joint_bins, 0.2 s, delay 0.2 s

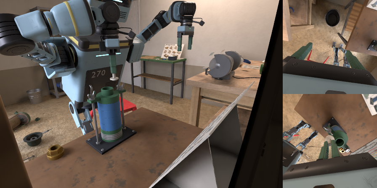R joints 137 41 -84 114 -67 101 15, 411 -165 295, 0 1 -100, 87 -49 0, 11. L joints -1 132 42 99 127 -91 34, 455 335 349, 0 0 -100, 0 -100 0, 110. Torso joints 418. Base. Camera 935 -555 422, -65 68 -34, 73 68 -2

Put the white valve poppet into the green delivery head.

126 133 128 129 126 128 124 0 128 128 128 128 128 128 128 255 128 128 128 128
